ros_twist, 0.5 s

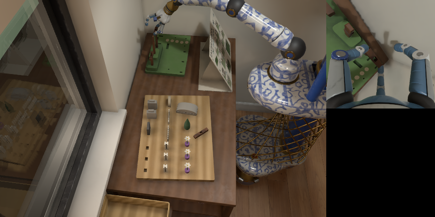R 784 -266 195, 59 -2 -81, 38 -88 30, 70, tips 0 -39 146, 37 22 146, -39 23 148. Base. Camera 490 1153 1299, 11 -60 -79, -99 -14 -4

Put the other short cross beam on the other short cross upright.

twist: {linear: {x: -0.003, y: 0.004, z: -0.019}, angular: {x: -0.04, y: -0.02, z: -0.05}}
gripper: {position: 0.054}
thumb: {thumb_x: 0.000, thumb_y: 0.000, thumb_z: 0.000}
index: {index_x: 0.000, index_y: 0.000, index_z: 0.000}
middle: {middle_x: 0.000, middle_y: 0.000, middle_z: 0.000}
cmd_vel: {linear: {x: 0.000, y: 0.000}, angular: {z: 0.000}}
